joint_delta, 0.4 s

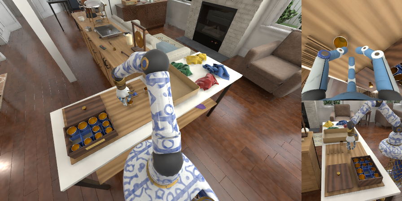R joints 28 41 34 97 -28 51 -79, 549 -33 97, 0 0 -100, -11 99 0, 24, tips 0 -20 146, 17 10 146, -18 10 147. Torso joints 537. Base. Camera 4 108 756, 53 -35 -77, -55 -83 0

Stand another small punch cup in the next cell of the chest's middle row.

R504518489493490488492500t500500500i500500500m500500500 B500500500
